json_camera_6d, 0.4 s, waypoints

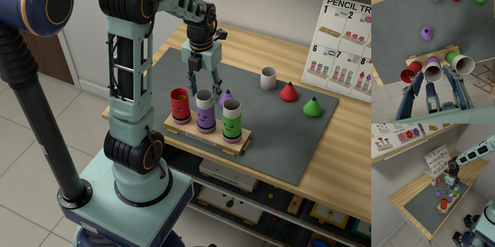R 56 -92 1427, 8 67 74, 87 32 -38, 64. Base. Camera 1189, -8 -66 -74
{"arm": {"position": [0.056, -0.092, 1.427], "rotation": [0.491, -0.674, 0.552, 0.868, 0.323, -0.378], "gripper": 0.064}, "base": [0.000, 0.000, 0.000]}

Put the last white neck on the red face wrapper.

{"arm": {"position": [0.079, -0.134, 1.414], "rotation": [0.492, -0.673, 0.552, 0.867, 0.323, -0.379], "gripper": 0.068}, "base": [0.000, 0.000, 0.000]}
